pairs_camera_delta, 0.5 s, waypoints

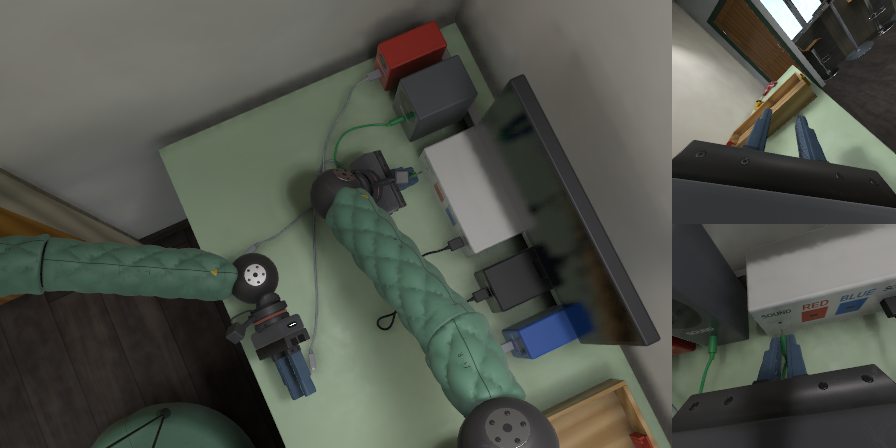R 136 -88 1312, 65 -19 73, 42 90 -13, 9. L -58 282 1192, 41 90 -12, -52 34 79, 34. Base. Camera 2133, 2 -16 -99

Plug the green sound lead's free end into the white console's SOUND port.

R: position x=+0 y=-2 z=+0 rotation rx=+0.0 ry=+0.2 rz=+1.5 grip=-9 | L: position x=+0 y=+0 z=-1 rotation rx=+0.0 ry=+0.1 rz=+0.0 | base forward=+0 left=+0 turn_left=+0.0
